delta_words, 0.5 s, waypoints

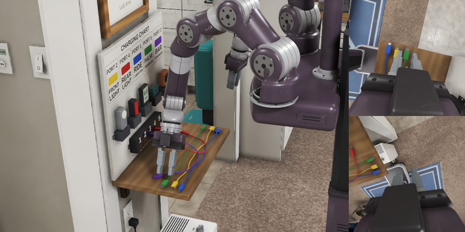R 192 853 1908, -16 98 8, 51 1 86, 27. L -66 934 1434, -16 86 -48, -95 0 32, 27. Base. Camera 983, -2 46 89, 100 4 0

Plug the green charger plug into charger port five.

R near 1 tipaway 0 L left 2 down 30 near 2 cw 2 B500500500
